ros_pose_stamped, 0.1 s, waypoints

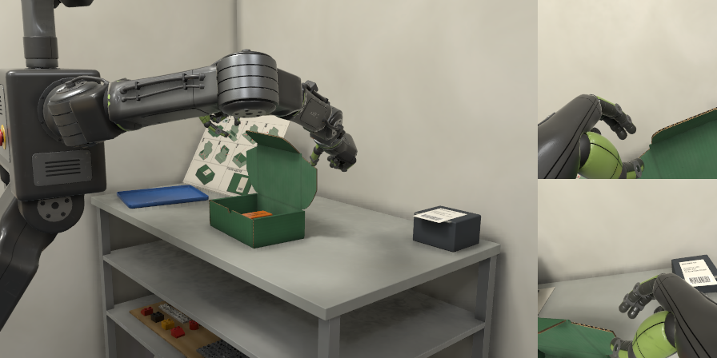R 596 -193 213, 8 76 -65, 99 -11 -1, 33, tips 15 23 125, 23 71 126, 6 71 126, -10 41 66, -22 39 60. L 527 138 265, 58 -42 -70, -77 0 -64, 32, tips 15 -23 125, 24 -70 126, 6 -71 125, -10 -41 66, -21 -40 58. Base. Camera -220 -1234 442, 53 83 -20, 84 -54 0
right_pose: {position: {x: 0.5961, y: -0.1928, z: 0.2125}, orientation: {x: -0.676, y: -0.604, z: -0.311, w: 0.285}}
right_gripper: {position: 0.0327}
right_thumb: {thumb_x: 0.0153, thumb_y: 0.0232, thumb_z: 0.1248}
right_index: {index_x: 0.0234, index_y: 0.0708, index_z: 0.1255}
right_middle: {middle_x: 0.0062, middle_y: 0.0709, middle_z: 0.1256}
right_ring: {ring_x: -0.0099, ring_y: 0.0405, ring_z: 0.0662}
right_little: {little_x: -0.0217, little_y: 0.0390, little_z: 0.0600}
left_pose: {position: {x: 0.5266, y: 0.1383, z: 0.2650}, orientation: {x: -0.600, y: 0.700, z: -0.376, w: 0.091}}
left_gripper: {position: 0.0321}
left_thumb: {thumb_x: 0.0150, thumb_y: -0.0234, thumb_z: 0.1246}
left_index: {index_x: 0.0237, index_y: -0.0702, index_z: 0.1256}
left_middle: {middle_x: 0.0065, middle_y: -0.0708, middle_z: 0.1253}
left_ring: {ring_x: -0.0098, ring_y: -0.0405, ring_z: 0.0657}
left_little: {little_x: -0.0214, little_y: -0.0397, little_z: 0.0584}
base: {forward: 0.0000, left: 0.0000, turn_left: 0.000}

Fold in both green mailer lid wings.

right_pose: {position: {x: 0.5958, y: -0.1935, z: 0.2128}, orientation: {x: -0.675, y: -0.606, z: -0.311, w: 0.283}}
right_gripper: {position: 0.0325}
right_thumb: {thumb_x: 0.0154, thumb_y: 0.0229, thumb_z: 0.1248}
right_index: {index_x: 0.0233, index_y: 0.0707, index_z: 0.1256}
right_middle: {middle_x: 0.0060, middle_y: 0.0709, middle_z: 0.1252}
right_ring: {ring_x: -0.0097, ring_y: 0.0404, ring_z: 0.0664}
right_little: {little_x: -0.0215, little_y: 0.0390, little_z: 0.0601}
left_pose: {position: {x: 0.5426, y: 0.1720, z: 0.2689}, orientation: {x: -0.637, y: 0.700, z: -0.322, w: 0.006}}
left_gripper: {position: 0.0323}
left_thumb: {thumb_x: 0.0150, thumb_y: -0.0229, thumb_z: 0.1245}
left_index: {index_x: 0.0236, index_y: -0.0703, index_z: 0.1256}
left_middle: {middle_x: 0.0062, middle_y: -0.0704, middle_z: 0.1253}
left_ring: {ring_x: -0.0098, ring_y: -0.0405, ring_z: 0.0651}
left_little: {little_x: -0.0214, little_y: -0.0392, little_z: 0.0593}
base: {forward: 0.0003, left: -0.0001, turn_left: 0.000}
